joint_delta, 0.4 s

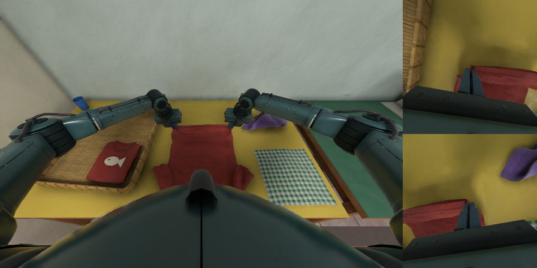R joints 69 32 -85 78 68 -64 48, 577 -147 90, 26 14 -96, 3 -99 -13, 3. L joints 67 30 -81 78 66 -66 47, 573 132 88, 25 -15 -96, -4 -99 14, 3. Torso joints 445. Base. Head 0 50. Camera 106 0 589, 64 0 -77, 0 -100 0

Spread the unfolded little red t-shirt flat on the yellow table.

R478427494358480545447502 L488426485355482550450497 B500500500
